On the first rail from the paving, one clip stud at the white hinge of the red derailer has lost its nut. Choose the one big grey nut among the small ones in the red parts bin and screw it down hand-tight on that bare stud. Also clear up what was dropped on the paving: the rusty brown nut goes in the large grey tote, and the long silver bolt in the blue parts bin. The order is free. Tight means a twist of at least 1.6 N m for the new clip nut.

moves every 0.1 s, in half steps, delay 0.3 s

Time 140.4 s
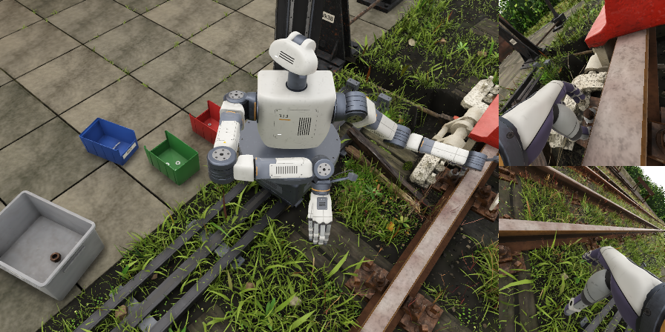C550 R562794432500600500500500400096t515488623i521606624m504606625r487607622l472604602e478746460 L739856549512599506502506400062t516492625i524415626m507415625r490460566l479461560e660815559

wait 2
Li497500499m497513500r500502493l501501495
Lm496509503
Lm498518495r500502494
Lm501518494r500501498l500500499
Lm502517493
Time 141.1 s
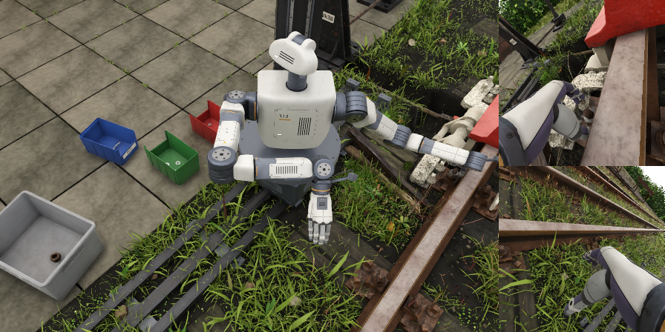C550 R562794432500600500500500400096t515488623i521606624m504606625r487607622l472604602e478746460 L739856548512599506502506400057t516492625i521415625m504424626r490461561l479462556e660815559

Lt499500499m501516491
Lm500515490
Lm500514490
Lm501513488
Lm500512488
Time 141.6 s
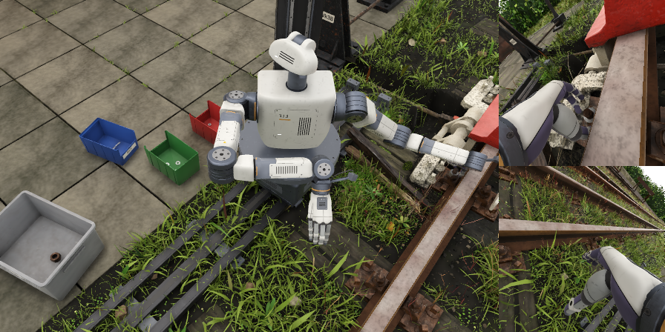C550 R562794432500600500500500400096t515488623i521606624m504606625r487607622l472604602e478746460 L739856548512599506502506400044t515492624i521415625m505450614r490462559l479462554e660815559

Lm500510487
Lm500509486
Lm500507487
Lm500490513
Lm500491513
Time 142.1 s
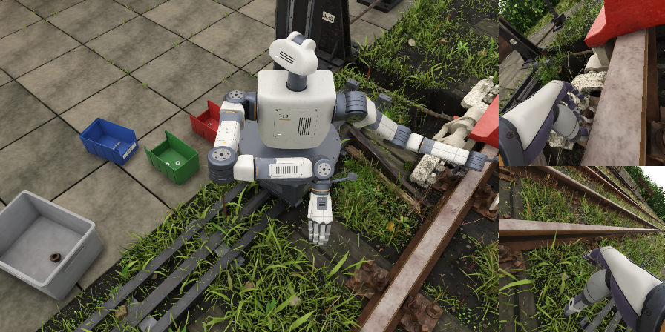C550 R562794432500600500500500400096t515488623i521606624m504606625r487607622l472604602e478746460 L739856548512599506502506400035t515492624i521415625m505469594r490462559l479462554e660815559

Lm500490513
Lm500487512
Lm500487511
Lm500486510
Lm499485509
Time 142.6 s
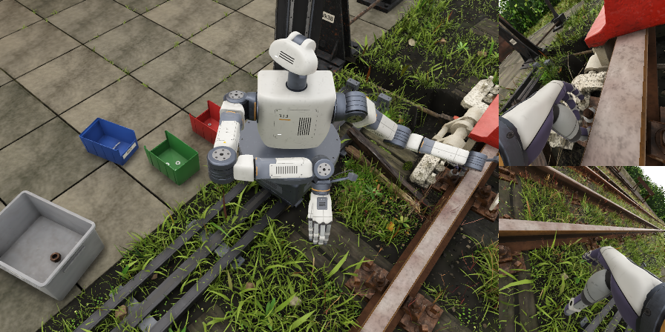C550 R562794432500600500500500400096t515488623i521606624m504606625r487607622l472604602e478746460 L739856548512599506502506400040t515492624i521415625m505459607r490462559l479462554e660815559

Lm499484508
Lm499483507
Lm500484504
Lm500486502
hold
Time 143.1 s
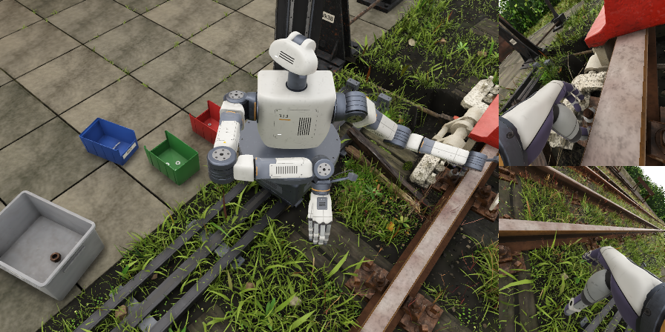C550 R562794432500600500500500400096t515488623i521606624m504606625r487607622l472604602e478746460 L739856548512599506502506400052t515492624i521415625m504434623r490462559l479462554e660815559

hold
L496518500500500492500
L494534502498500488500
L494546502
L498544502500500496500
